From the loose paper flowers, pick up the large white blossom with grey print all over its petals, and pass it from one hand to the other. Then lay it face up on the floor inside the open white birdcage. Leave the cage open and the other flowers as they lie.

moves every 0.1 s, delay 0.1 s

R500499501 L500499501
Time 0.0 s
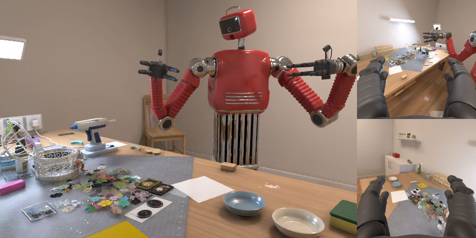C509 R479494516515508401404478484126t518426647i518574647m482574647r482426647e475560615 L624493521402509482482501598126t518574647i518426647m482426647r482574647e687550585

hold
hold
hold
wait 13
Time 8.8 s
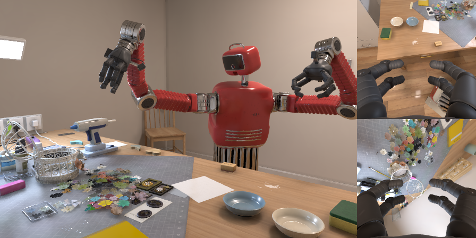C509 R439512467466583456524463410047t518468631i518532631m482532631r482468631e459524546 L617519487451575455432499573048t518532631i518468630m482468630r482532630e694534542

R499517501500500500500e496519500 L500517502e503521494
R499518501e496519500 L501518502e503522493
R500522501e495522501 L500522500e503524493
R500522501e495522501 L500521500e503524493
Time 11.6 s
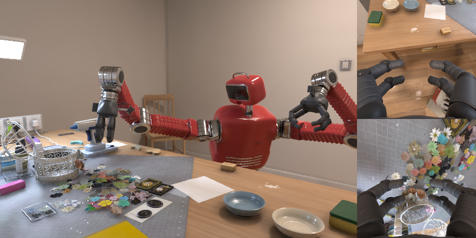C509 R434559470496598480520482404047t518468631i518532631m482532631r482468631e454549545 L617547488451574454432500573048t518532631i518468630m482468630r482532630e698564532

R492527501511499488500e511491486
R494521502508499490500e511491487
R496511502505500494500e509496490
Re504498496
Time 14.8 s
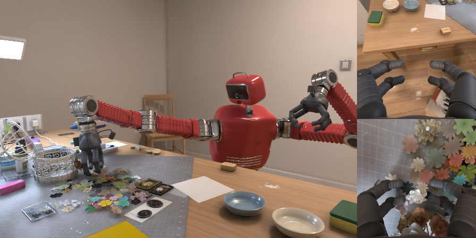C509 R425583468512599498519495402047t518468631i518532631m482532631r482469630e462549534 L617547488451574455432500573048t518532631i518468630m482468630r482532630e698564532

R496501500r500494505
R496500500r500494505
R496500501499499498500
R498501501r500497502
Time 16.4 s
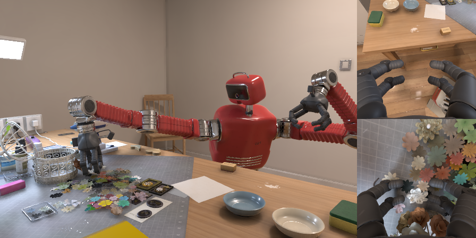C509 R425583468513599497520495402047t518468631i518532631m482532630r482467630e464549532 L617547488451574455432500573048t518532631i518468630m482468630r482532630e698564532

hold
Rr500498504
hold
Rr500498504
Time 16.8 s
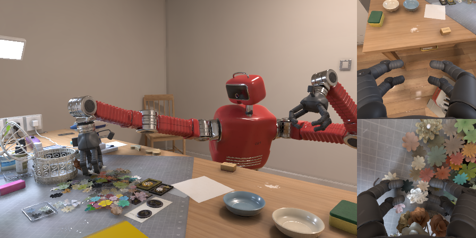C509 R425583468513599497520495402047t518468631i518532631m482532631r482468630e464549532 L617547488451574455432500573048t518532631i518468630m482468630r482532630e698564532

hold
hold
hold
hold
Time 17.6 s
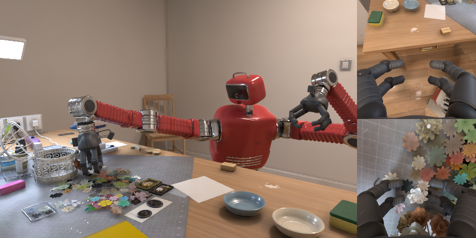C509 R425583468513599498520495402047t518468631i518532631m482532631r482468630e464549532 L617547488451574455432500573048t518532631i518468630m482468630r482532630e698564532

hold
hold
hold
hold
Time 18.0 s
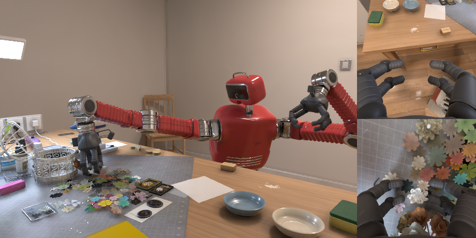C509 R425583468513599498520495402047t518468631i518532631m482532631r482468630e464549532 L617547488451574455432500573048t518532631i518468630m482468630r482532630e698564532

hold
hold
hold
hold
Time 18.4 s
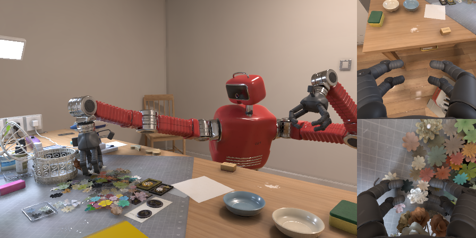C509 R425583468513599498520495402047t518468631i518532631m482532631r482468630e464549532 L617547488451574455432500573048t518532631i518468630m482468630r482532630e698564532

Rr500497504
hold
hold
hold
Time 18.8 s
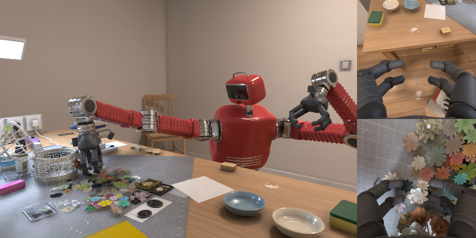C509 R425583468513599498520495402047t518468631i518532631m482532631r482468630e464549532 L617547488451574455432500573048t518532631i518468630m482468630r482532630e698564532

hold
hold
hold
hold
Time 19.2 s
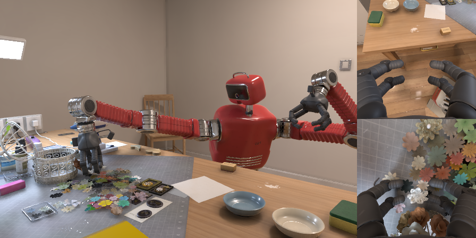C509 R425583468513599498520495402047t518468631i518532631m482532631r482468630e464549532 L617547488451574455432500573048t518532631i518468630m482468630r482532630e698564532

hold
hold
hold
hold
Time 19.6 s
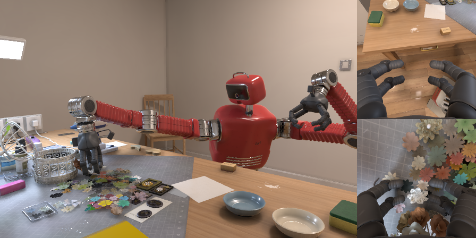C509 R425583468513599498520495402047t518468631i518532631m482532631r482468630e464549532 L617547488451574455432500573048t518532631i518468630m482468630r482532630e698564532

hold
Rt500502500i500498500m500498500r500502502
Rt500504500i500495500m500495500r500505501
Ri500495500r500505500
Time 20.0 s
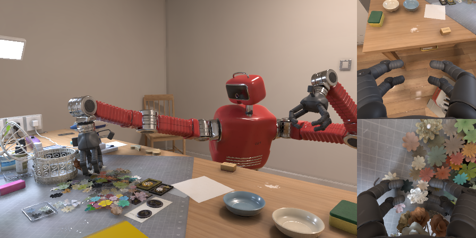C509 R424583468513599498520495402044t518470631i518530631m482531631r482469630e464549532 L617547488451574455432500573048t518532631i518468630m482468630r482532630e698564532

Rt500504500i500495500m500495500r500505501
Rt500505500i500495500m500495500r500504501
Rm500500501r500499501
Rt500503500
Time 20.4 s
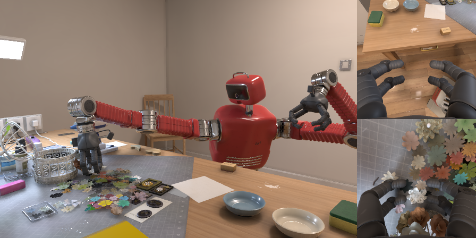C509 R424584468513599497520494402033t518475631i518524631m482528630r482471630e464549533 L617547488451574455432500573048t518532631i518468630m482468630r482532630e698564532

Rt500498499i500498499m500498500r500502500
Rt500498499i500498499m500497500r500503500
hold
hold
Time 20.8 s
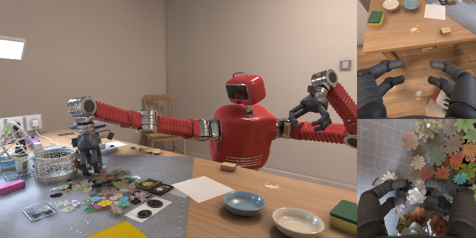C509 R424584468513599497520494402032t518474630i518522630m482527630r482471629e463549533 L617547488451574455432500573048t518532631i518468630m482468630r482532630e698564532

hold
hold
hold
hold
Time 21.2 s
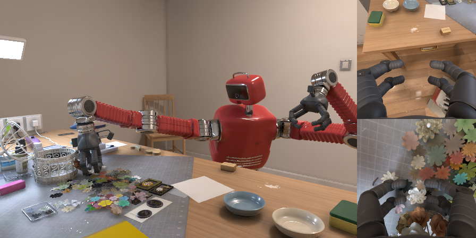C509 R424584468513599497520494402032t518474630i518522630m482527629r482471629e463549533 L617547488451574455432500573048t518532631i518468630m482468630r482532630e698564532

hold
hold
hold
hold
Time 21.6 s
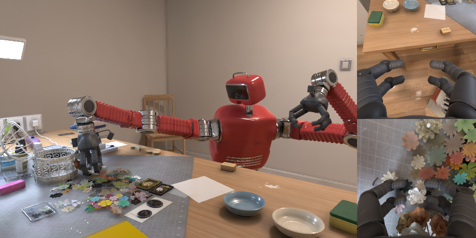C509 R424584468513599497520494402032t518474630i518522630m482527629r482471629e463549533 L617547488451574455432500573048t518532631i518468630m482468630r482532630e698564532

hold
hold
hold
hold
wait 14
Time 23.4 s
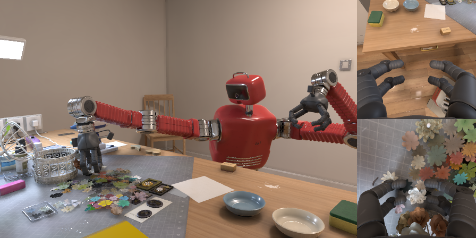C509 R424584468513599497520494402032t518474630i518522630m482527629r482471629e463549533 L617547488451574455432500573048t518532631i518468630m482468630r482532630e698564532

hold
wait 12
R500502501
R501499501
R504496502
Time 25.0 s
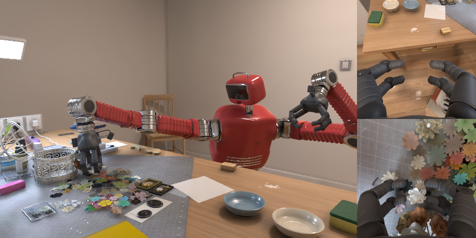C509 R424584468513599497520494402032t518474630i518522630m482527630r482471629e463549533 L617547488451575455432500573048t518532631i518468630m482468630r482532630e698564532

R508494503
R511490505500500500500
R513483505499500501500
R512477505498501502500
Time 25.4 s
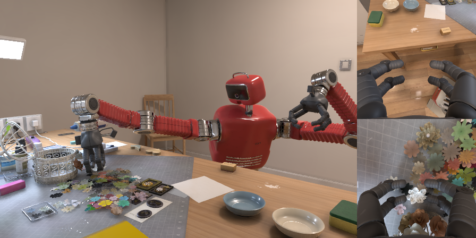C509 R428580469512599497520494402032t518474630i518522630m482527631r482471630e459550538 L617547488451575455432500573048t518532631i518468630m482468630r482532630e698564532

R510473505497501503500
R507476503497500503500
R504485502498500502500
hold
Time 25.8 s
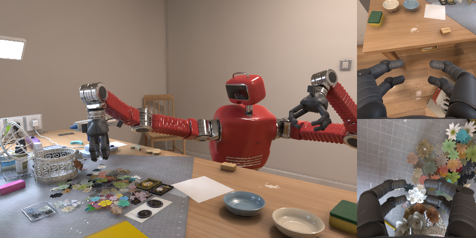C509 R431571470508599493520491402032t518474630i518522630m482527631r482471630e457548542 L617547488451575455432500573048t518532631i518468630m482468630r482532630e698564532

hold
hold
hold
hold
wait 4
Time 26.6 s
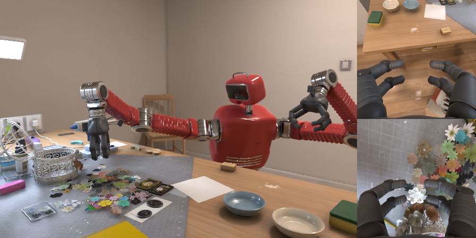C509 R431572470508599493519491402032t518474630i518522630m482527631r482471630e457549542 L617547488451575455432500573048t518532631i518468630m482468630r482532630e698564532

hold
hold
hold
hold
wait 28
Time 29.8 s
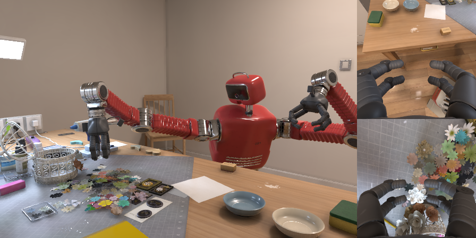C509 R431572470508599493519491402032t518474630i518522630m482527631r482471630e457549542 L617547488451575455432500573048t518532631i518468630m482468630r482532630e698564532

hold
hold
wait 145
R511494500497499503500e493503513
R524489500494497507500e486505521
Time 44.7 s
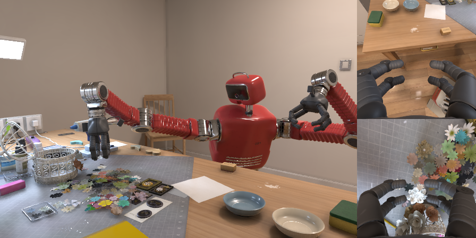C509 R433571470507599491520490402032t518474630i518522630m482527631r482471630e456549543 L617547488451575455432500573048t518532631i518468630m482468630r482532630e698564532

R536484500491496510500e485511522
R542482500489496511500e488512516
R548483500489495511500
R552481500489494510500
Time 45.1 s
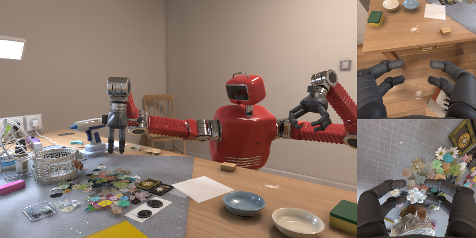C509 R449565469492597478528481406032t518474630i518522630m482527631r482471630e450553551 L617548488451575455432500573048t518532631i518468630m482468630r482532630e698564532

R555481500490493508500
R555485498493493505500
R555489498496492502500e506491492
R557490498497491501500
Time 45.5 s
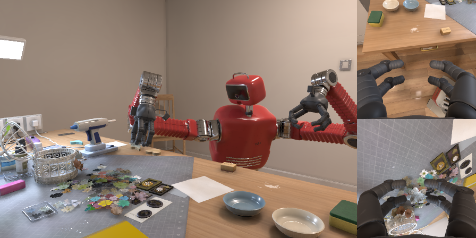C509 R472559469486593466540473412032t518474630i518522630m482527631r482471630e451552550 L617547488451575455432500573048t518532631i518468630m482468630r482532630e698564532

R555490498498492499500
R556491498499492498500
R555493498500491498500
R557494498500491498500e516488481
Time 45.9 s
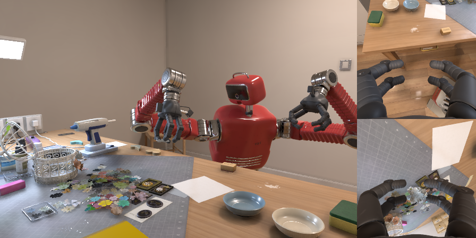C509 R495556468492592462549471418032t518474630i518522630m482527631r482471630e457547542 L617547488451575455432500573048t518532631i518468630m482468630r482532630e698564532

R556497498501491497500e517486482
R557500498502491497500e520484481
R555503498504491497500e522487479
R556506497505490497500e525490476
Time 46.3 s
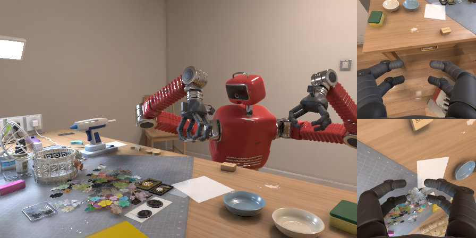C509 R519557467499594465558472424032t518474630i518522630m482527631r482471630e465541534 L617547488451575455432500573048t518532631i518468630m482468630r482532630e698564532

R554509497506490497500e526494475
R554511497508491497500e529496474
R553514497509491497500e531497474
R552516496510491496500e532499475
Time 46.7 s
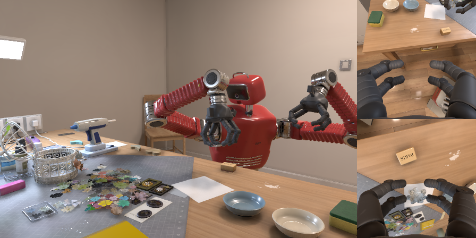C509 R542562466506597476567478429032t518474630i518522630m482527631r482471630e477539524 L617548488451575455432500573048t518532631i518468630m482468630r482532630e698564532

R553516497510490496500
R552517497510490497500
R551521497511491498500
R548524497512492499500
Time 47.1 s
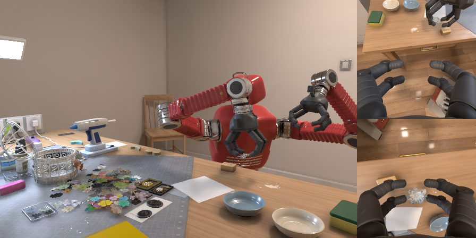C509 R564570465512599493576486436032t518474630i518522630m482527631r482471630e494540513 L617547488451575455432500573048t518532631i518468630m482468630r482532630e698564532

R539527497512495502500e540509481
R529530498512497505500e538510484
R515525499507498504500e522510490
R506518500503499502500e509507495
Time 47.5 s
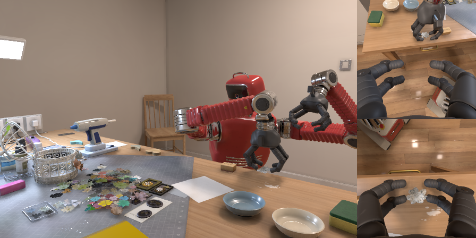C509 R576582464507599510580500440032t518474630i518522630m482527631r482471630e508544506 L617547488451575455432500573048t518532631i518468630m482468630r482532630e698564532

R500508501
R500502501
hold
hold
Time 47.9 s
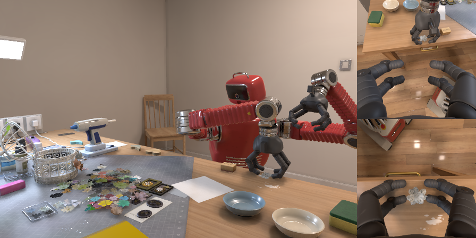C509 R577584464507599510580500440032t518474630i518522630m482527630r482471630e508545506 L617547488451575455432500573048t518532631i518468630m482468630r482532630e698564532

hold
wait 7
Rt500498500i500503500m500501500r500501500
Rt500495501i500508501m500503501r500498501
Rt500494501i500510501m500505501r500497501
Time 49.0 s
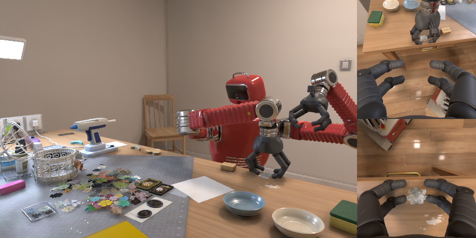C509 R577584464507599510580500440034t518473630i518523630m482528630r482471630e508545506 L617547488451575455432500573048t518532631i518468630m482468630r482532630e698564532

Rr500496501
Rm500505501
R499497501500500499500r500496501
R499487501497501497500m500505501
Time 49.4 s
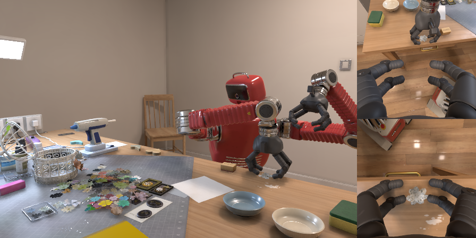C509 R577584464507599510580500440048t518468631i518532631m482530630r482469630e508545506 L617547488451575455432500573048t518532631i518468630m482468630r482532630e698564532

R496476500494500495500r500497501
R489466499491499494500m500499500r500500499
R481463497489497493500r500501500
R471463493488494493500
